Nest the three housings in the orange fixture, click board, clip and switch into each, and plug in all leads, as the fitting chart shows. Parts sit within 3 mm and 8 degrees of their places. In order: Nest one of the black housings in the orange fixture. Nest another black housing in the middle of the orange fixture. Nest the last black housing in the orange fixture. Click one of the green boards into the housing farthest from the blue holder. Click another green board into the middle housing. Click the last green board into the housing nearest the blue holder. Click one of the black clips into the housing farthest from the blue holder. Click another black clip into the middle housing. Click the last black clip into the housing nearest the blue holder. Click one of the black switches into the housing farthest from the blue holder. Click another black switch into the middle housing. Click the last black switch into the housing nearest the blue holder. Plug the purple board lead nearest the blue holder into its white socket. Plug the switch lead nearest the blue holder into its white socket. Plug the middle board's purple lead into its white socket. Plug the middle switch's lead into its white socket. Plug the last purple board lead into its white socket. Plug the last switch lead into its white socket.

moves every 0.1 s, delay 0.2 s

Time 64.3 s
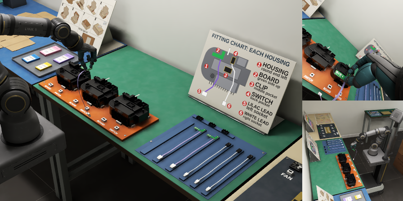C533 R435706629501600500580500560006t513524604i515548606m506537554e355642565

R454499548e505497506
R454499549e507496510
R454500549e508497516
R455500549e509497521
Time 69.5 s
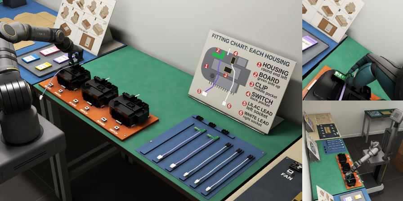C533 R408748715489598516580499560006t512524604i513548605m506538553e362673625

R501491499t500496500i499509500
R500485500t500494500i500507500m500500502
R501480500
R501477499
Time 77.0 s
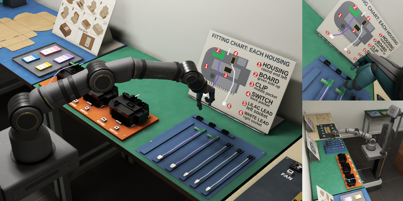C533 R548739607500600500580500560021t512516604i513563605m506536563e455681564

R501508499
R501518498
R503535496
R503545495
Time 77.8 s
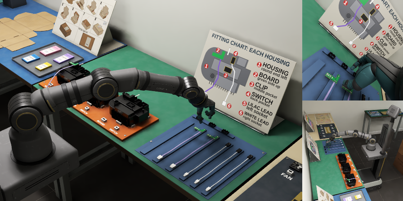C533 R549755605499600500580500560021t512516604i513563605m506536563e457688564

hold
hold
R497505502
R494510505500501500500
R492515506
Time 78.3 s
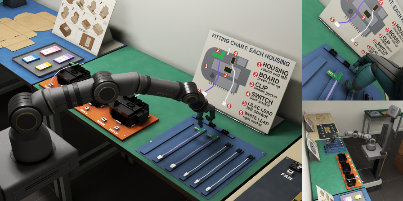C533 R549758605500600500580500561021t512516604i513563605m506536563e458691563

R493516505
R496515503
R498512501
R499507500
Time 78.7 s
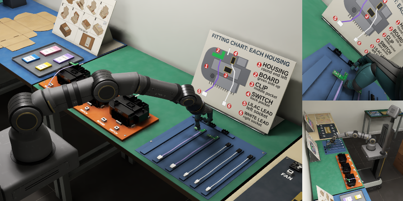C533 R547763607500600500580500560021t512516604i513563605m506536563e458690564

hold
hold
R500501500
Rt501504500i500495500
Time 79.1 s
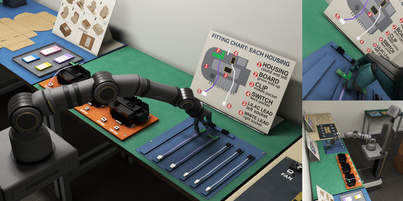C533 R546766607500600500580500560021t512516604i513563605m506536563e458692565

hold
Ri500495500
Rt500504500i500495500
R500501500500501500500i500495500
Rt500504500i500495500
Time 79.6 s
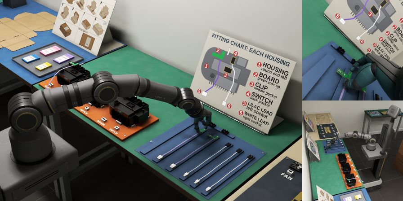C533 R546766607500600500580500560017t513518604i513559605m506536563e458692565

Rt500504500i500499500
Rt500504500
Ri501494499m500500499
Rt501506499i501490498m500500498
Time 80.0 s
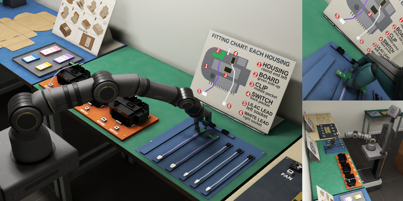C533 R546766607500600500581500559013t512521604i513555606m506536563e458691565

Rt501507499m500500497
Ri501491498
R500502500t500506499i501493498m500500497
Rt500505499i501493498
Rt500507498i501492497m500500497
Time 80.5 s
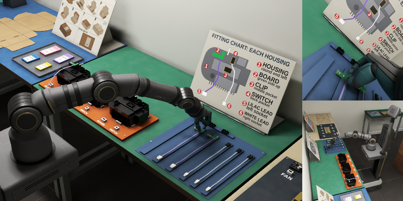C533 R546765607500600500581500559005t513525604i513550605m506536560e458691565

Rt501508498i502491497
R500499500t501509497i502490496m500500498
R499494500
R498482498t501511497i502488496m500500498
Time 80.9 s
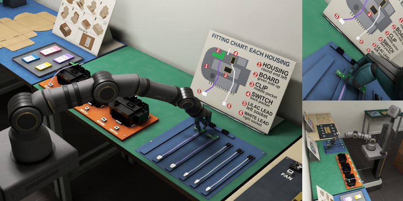C533 R547765607500600500581500559005t513525604i514550605m506536557e458692565

R495467495500499500500
R489454489
R482446483m500501498
R475444476
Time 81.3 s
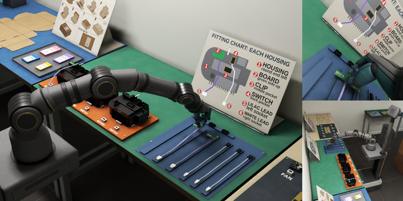C533 R545758606500600500580500560005t513525604i514549605m506536555e457687564

R470447471
R466451467
R463453466500499501500
R461454466
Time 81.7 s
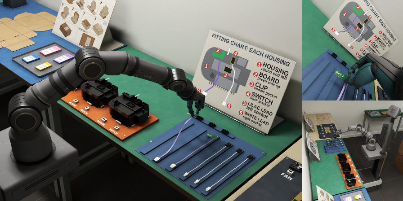C533 R538741599501600500580499560006t513525604i515549605m506537553e449666558

R459455468
R457456470
R453458473
R448463476
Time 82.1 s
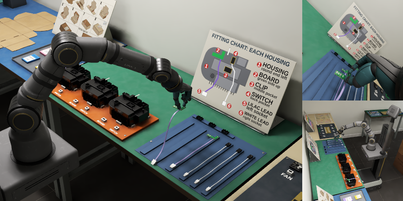C533 R523723586501600500580499560006t513525604i515549605m506537553e434649550

R442470480
R439477487
R439483497
R443488510
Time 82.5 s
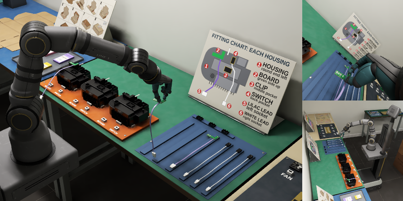C533 R503710577501600500580499560006t513525604i515549605m506537553e414639546

R449493524
R453497536
R455499543
R455500547
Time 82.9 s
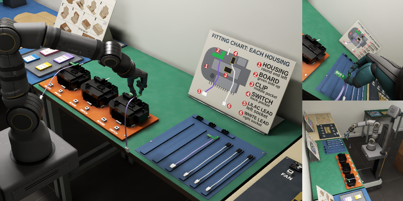C533 R485706580501600500580499560006t513525604i515549605m506537553e393637546

R454500548
R454500549e472507506
R454500549
R454501549
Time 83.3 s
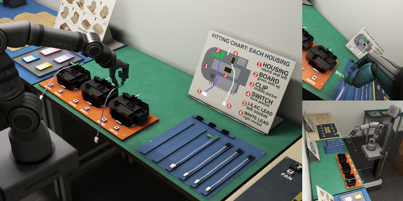C533 R466706598500600500580500560006t513525604i515549605m506537553e381638546

R454501549
R455500549e487506506
R455500549e494503505
R455500549e499501506
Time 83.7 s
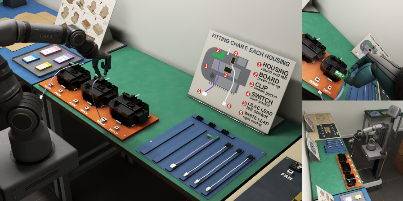C533 R450706616501600500580500560006t513525604i515549605m506537553e372641549

R455500548e503500508
R457500546e502501512
R460500543
R465506538
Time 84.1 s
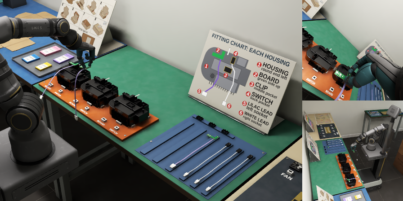C533 R433706634500600499580500560005t513525604i515549605m506537553e370642552

R470517533e495507522
R475534527e492510525
R480550522
R491559521
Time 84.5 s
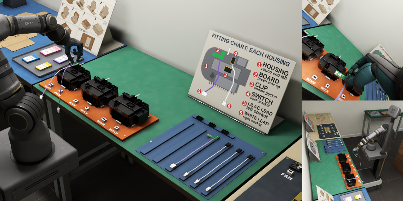C533 R420710647500600500580500560006t513525604i515549605m506537553e369644559

R504559525
R521550531
R535536538
R545523543
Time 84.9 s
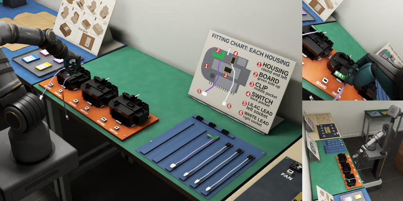C533 R417730656500600499580500560005t513525604i515549605m506537553e366651571

R550515545
R548511544
R544508539
R532508528501499499500
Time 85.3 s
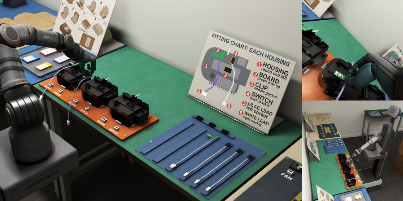C533 R432739671500600499580501560005t513525604i515549605m506537553e374660590

R517510514
R505510503
R501505499501499500500
hold
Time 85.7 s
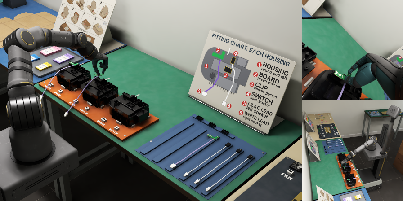C533 R441743681500600499580500561005t513525604i515549605m506537553e384668599

hold
hold
hold
hold
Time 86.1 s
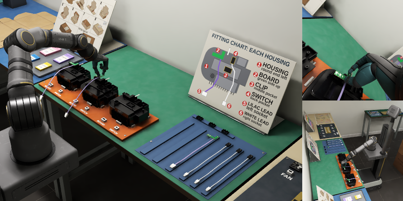C533 R441744680500600500579500561005t513525604i515549605m506537553e384669600

R501500499
R502500499
hold
hold
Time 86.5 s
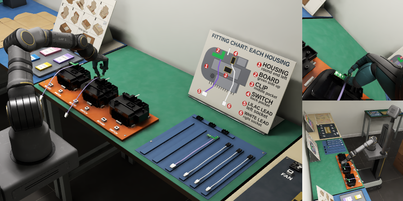C533 R441744680500600500579500561005t513525604i515549605m506537553e384668600

hold
hold
R501501499502500502500
R502502498505499506500
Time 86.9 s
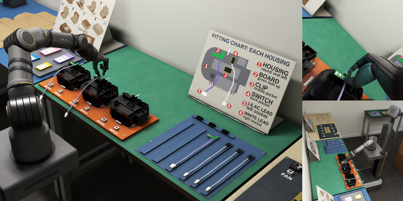C533 R442744680500600500579500561005t513525604i515549605m506537553e384669600

R503504497510499510500
R503504497513499513500e525482491
R503504497512499512500e523486492
R502504498508499509500
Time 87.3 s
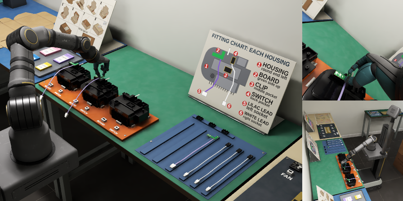C533 R442745680492599508579501562005t513525604i515549605m506537553e387666598

R501505499
R501507499502500502500
R500508499503500499500
R500508499504500497500
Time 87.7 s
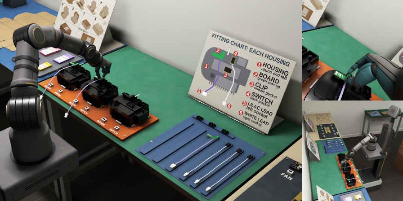C533 R442747680483597516578503563005t513525604i515549605m506537553e394662596

R499509499505500495500t501514496i501487495
R500510499504500495500
R500510499503500496500
hold
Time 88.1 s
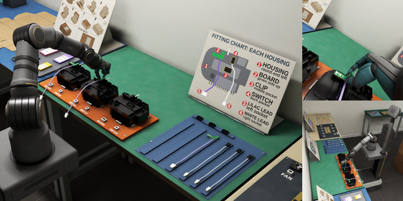C533 R442748680486597522578497563005t513525604i514549605m506537553e395661596

R501510500
hold
hold
hold
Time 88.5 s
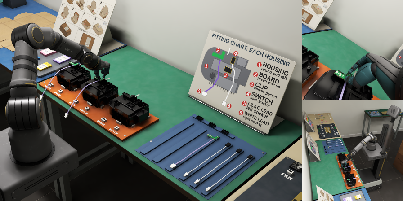C533 R442748679488596524577494563005t513526604i514550605m506537553e394661595

R502507501497500502500
R502504501495500504500e490510507
R502501502494500505500t500508498i501492497m500500502e488511508
R501499501495500504500t500499500i500504500m500500504
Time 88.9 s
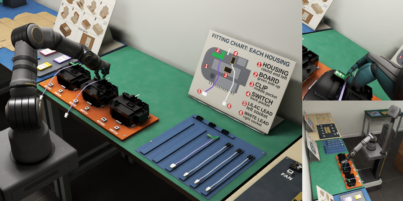C533 R442748679487597522577496563005t513525604i514549605m506537553e393661596

R501498500t500493500i499512500m499500506
R501497500t500499500i499506500e493504502
R501492499t500495500i499508500e490504501
R500486500t500494500i500507500m500500502e488502500
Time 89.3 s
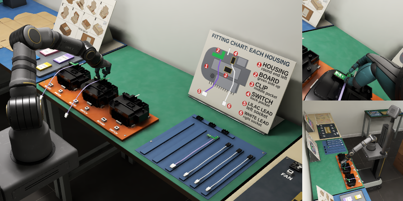C533 R442747680482597517578503563012t513522604i513555605m505537558e390664598

R500479500i500506500m500500502
R501477500
R501482499m500499502
hold
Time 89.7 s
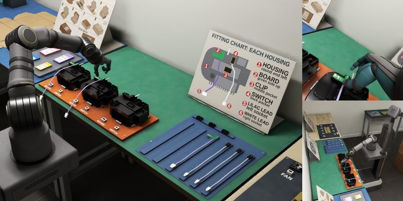C533 R442742680482597517578503563021t513517604i513562605m505537561e387665598

hold
hold
B500499500
B498492500
B495479500
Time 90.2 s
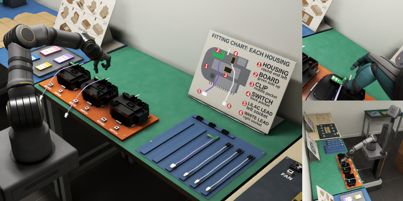C533 R442739680482597517578503563021t513516604i513563605m505536562e386663597

R502499498 B492465500
B490452500
B488443500
B487439500
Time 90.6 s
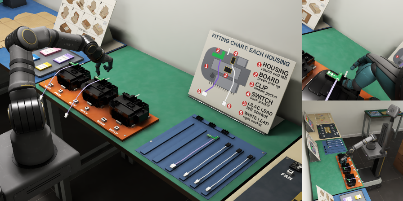C533 R444739675483597517577503563021t513516604i513563605m505536562e390663590

B487440500
B488444500
B489453500
B492465500
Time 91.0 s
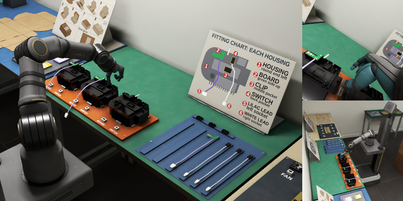C533 R459739652482597517578503563021t513516604i513563605m505536562e403663569

B496480500
hold
hold
hold
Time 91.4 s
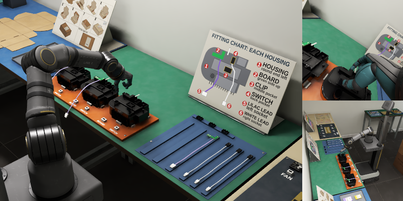C533 R467739639482597517578503563021t513516604i513563605m505536562e411664556

hold
hold
R501499499
R500495499
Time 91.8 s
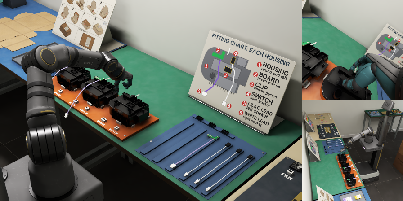C533 R467739639482597517578503563021t513516604i513563605m505536562e411664556

R499488498501501499500
R497478497502502498500
R495468495503503498500e489487486
R494460492503504498500e488482481
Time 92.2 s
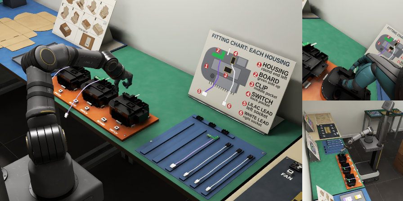C533 R467738639482597517578503563021t513516604i513563605m505536562e410663556

R494452489504505498500e487479476
R494447484505507499500e486477471
R495444479507508501500e488475466
R496445473507510503500e491474461
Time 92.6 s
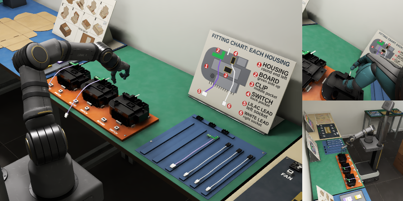C533 R465724637486597522581498559021t513516604i513563605m505536562e406657549

R500449466507512506500e496473457
R504457460506515509500e503474454
R509469455505516512500e512476452
R513484454504517515500e523478453
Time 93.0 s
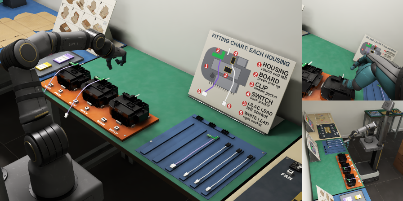C533 R463705629487594532587495549021t513516604i513563605m505536562e403648536

R520494459505514517500e536481456
R528496474508509517500e551484463
R535494491513502516500
R539495505516499517500e569499480
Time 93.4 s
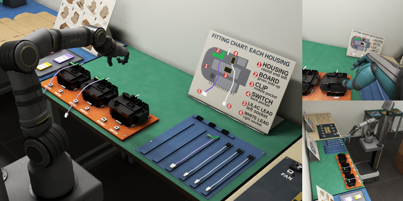C533 R466696613479588542595508531021t513516604i513563605m505536562e410639519

R538501511517500521500e572508487
R537511513515501525500e573516494
R544518512512501524500e570523500
R565525507508500514500e566530507
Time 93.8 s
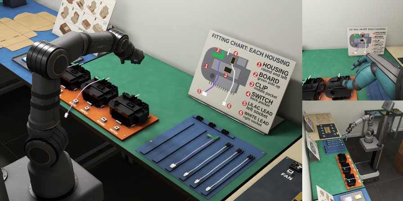C533 R478694613462573557592523532021t513516604i513563605m505536562e433638510

R588533498503499498500e557535515
R602541487496497484500e546536521
R600547478489495476500e536535525
R590550473484493474500e528534527
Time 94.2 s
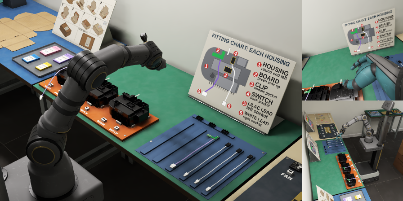C533 R499702616449558564586537536021t513516604i513563605m505536562e457648512

R577550472481491473500e522533528
R565545472479490474500e516531528
R554538475478488475500e511529527
R545530478478488477500e507527525
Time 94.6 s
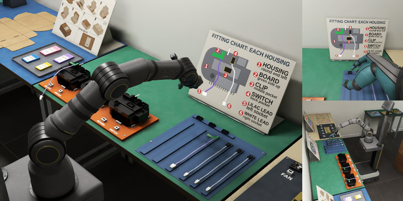C533 R532721607464580548590517539021t513516604i513563605m505536562e469661522

R536523483479487478500e504523522
R529516487481488481500e502520519
R522510491484490484500e500516516
R516506494487492488500e500513512
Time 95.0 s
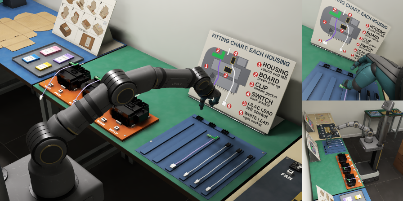C533 R550735598484597520587504550021t513516604i513563605m505536562e473672531

R510503497491494492500e499509508
R505501498495496495500
R502500499
hold
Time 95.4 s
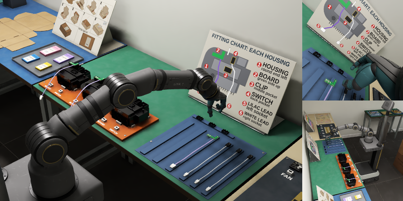C533 R557738595498600502581501559021t513516604i513563605m505536562e473677535

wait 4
R499500500
hold
hold
hold
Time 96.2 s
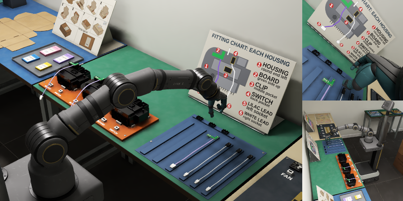C533 R557739595500600500580500560021t513516604i513563605m505536562e473677536

R501507499
R502518498
R503535496
R504546495
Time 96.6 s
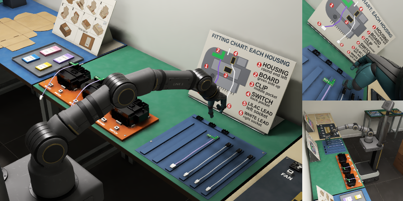C533 R557740595500600500580500561021t513516604i513563605m505536562e473677536

R504544495500501500500
R503533496
R502518497
R500507498500500500500
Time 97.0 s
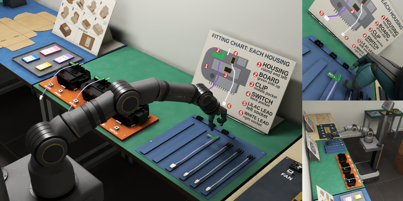C533 R559755593500600500580500560021t513516604i513563605m505536562e475683536

R500501499
hold
hold
R499506502
R498512505
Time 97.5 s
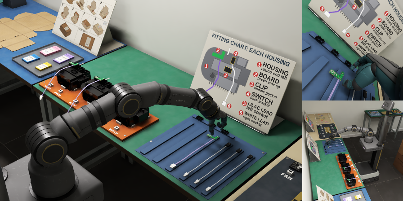C533 R559758593500600500580500560021t513516604i513563605m505536562e476686536

R498517506500501500500
R498517505
R499515503
R499512502
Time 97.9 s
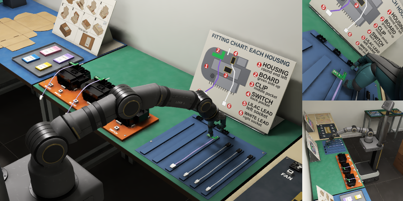C533 R558761594500600500580500560021t513516604i513563605m505536562e476688537

hold
R500503500
hold
Rt500505500i500496500
